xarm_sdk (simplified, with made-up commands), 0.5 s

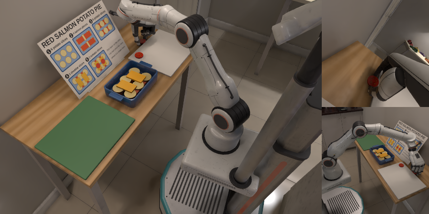R 658 -417 23, -1 -1 -100, -12 -99 1, 24, tips 21 35 177, 21 98 179, 9 62 105, -14 57 94, -30 56 85. Base. Camera 97 678 909, 23 -59 -77, -92 -39 3
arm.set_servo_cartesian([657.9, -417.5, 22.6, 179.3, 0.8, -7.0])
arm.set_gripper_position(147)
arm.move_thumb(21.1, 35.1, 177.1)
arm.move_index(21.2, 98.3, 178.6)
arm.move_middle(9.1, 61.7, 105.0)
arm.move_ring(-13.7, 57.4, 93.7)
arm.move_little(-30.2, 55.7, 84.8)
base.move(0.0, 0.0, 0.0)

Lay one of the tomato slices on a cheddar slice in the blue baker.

arm.set_servo_cartesian([649.6, -416.5, 64.0, 179.3, 0.7, -7.0])
arm.set_gripper_position(54)
arm.move_thumb(21.1, 39.1, 176.5)
arm.move_index(21.3, 94.2, 178.2)
arm.move_middle(9.2, 61.9, 99.8)
arm.move_ring(-14.3, 58.3, 88.4)
arm.move_little(-29.5, 56.8, 79.7)
base.move(-0.1, 0.2, 0.0)
